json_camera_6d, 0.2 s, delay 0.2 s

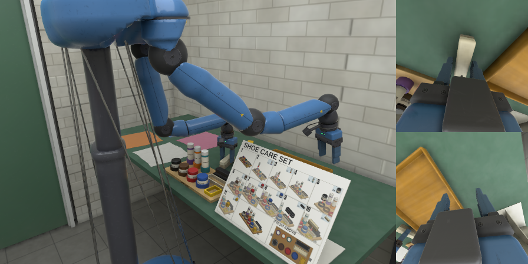R 526 97 1166, 19 90 38, 32 31 -89, 64. L 153 141 1520, 3 94 34, 83 16 -53, 44. Base. Camera 680, -3 -94 -33
{"right": {"position": [0.526, 0.097, 1.166], "rotation": [0.928, -0.295, 0.229, 0.320, 0.311, -0.895], "gripper": 0.064}, "left": {"position": [0.153, 0.141, 1.520], "rotation": [0.555, -0.294, 0.779, 0.832, 0.164, -0.530], "gripper": 0.044}, "base": [0.000, 0.000, 0.000]}

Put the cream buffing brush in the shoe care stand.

{"right": {"position": [0.526, 0.097, 1.167], "rotation": [0.928, -0.295, 0.229, 0.320, 0.311, -0.895], "gripper": 0.064}, "left": {"position": [0.153, 0.141, 1.520], "rotation": [0.554, -0.294, 0.779, 0.832, 0.164, -0.530], "gripper": 0.000}, "base": [0.000, 0.000, 0.000]}
